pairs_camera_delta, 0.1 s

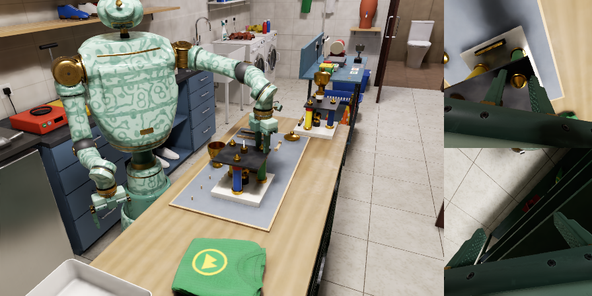R -403 266 1189, 3 88 46, 86 -26 44, 110. L 147 -3 1159, 3 88 46, 50 39 -77, 36. Base. Camera 1581, -3 -89 -46

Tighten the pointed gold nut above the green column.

R: position x=+0 y=+0 z=+0 | L: position x=+0 y=+0 z=-1 rotation rx=-0.8 ry=-23.5 rz=-12.3 | base forward=+0 left=+0 turn_left=+0.0
